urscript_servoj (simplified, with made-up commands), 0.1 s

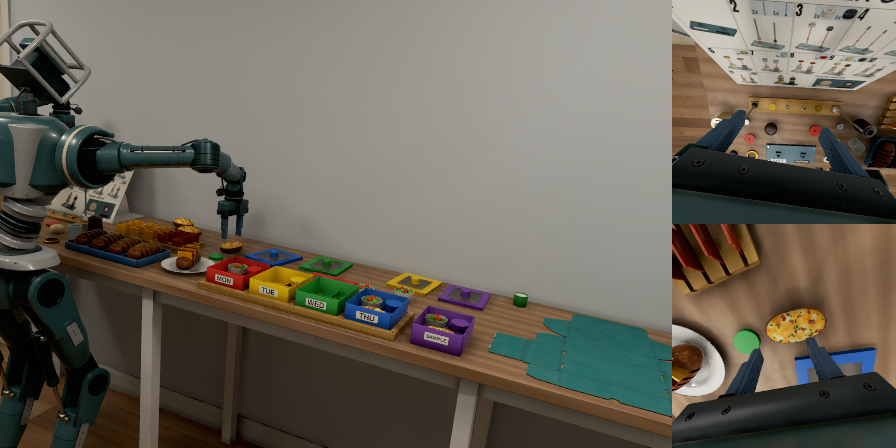R joints 105 63 -123 86 -81 72 118, 481 -417 69, 0 1 -100, 99 -14 0, 61. L joints 104 59 -83 75 -88 110 7, 498 421 278, 0 0 -100, -18 -98 0, 102. Torso joints 450. Base. Camera -1137 -1496 585, 90 38 -23, 41 -91 10
right: servoj([1.8358, 1.0933, -2.1393, 1.4976, -1.4128, 1.2481, 2.0578])
right: rq_move(115)
left: servoj([1.8188, 1.0258, -1.4555, 1.3049, -1.5306, 1.9151, 0.1147])
left: rq_move(19)
set_torso([0.450])
set_base([0.000, 0.000, 0.0000])

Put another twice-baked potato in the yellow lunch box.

right: servoj([1.8247, 1.0698, -2.1346, 1.4790, -1.4049, 1.2437, 2.0467])
left: servoj([1.8193, 1.0251, -1.4552, 1.3041, -1.5302, 1.9158, 0.1144])
set_base([0.000, 0.000, 0.0001])
